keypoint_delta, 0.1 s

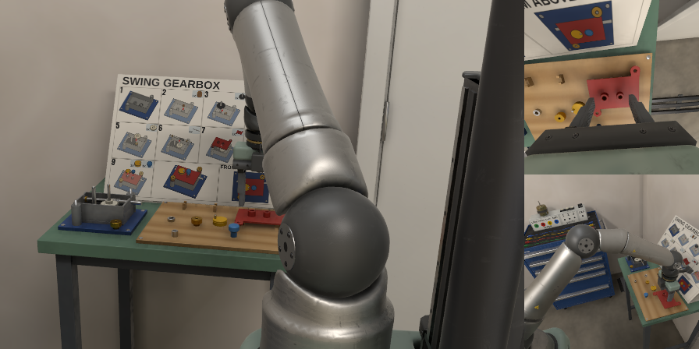R 13 455 1216, 0 100 0, 100 0 -9, 62. Base. Camera 502, 1 31 95, 100 -4 0

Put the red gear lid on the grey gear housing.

R500501500501500501501500500 B500500500
